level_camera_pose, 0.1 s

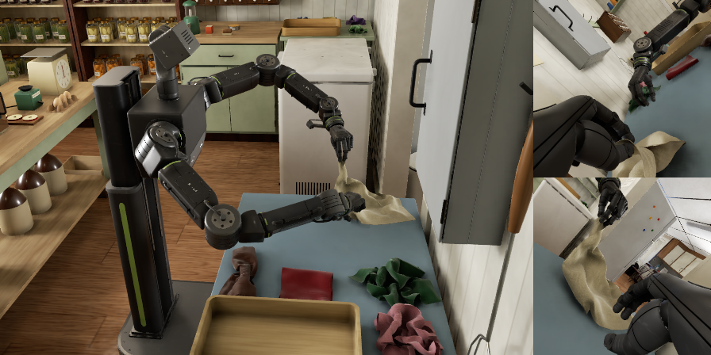R 232 841 1329, 25 91 34, 52 -42 74, 25, tips 12 21 105, 20 58 106, 5 58 105, -8 34 55, -18 33 50. L 228 771 1563, 11 90 -42, -21 43 88, 0, tips 13 -36 103, 19 -45 105, 5 -45 104, -9 -36 47, -18 -35 42. Base. Camera 1675, -1 47 88, 100 3 0
R558710582525591534552458574025t500500500i500500500m500500500r500500500l500500500 L557693641511590458479543588000t500500500i500500500m500500500r500500500l500500500 B500500500

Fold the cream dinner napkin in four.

R553710582525591534552457574025i500499500r500500501 L550686643512588454478547585000t500494498i499504498m500503499l501501501
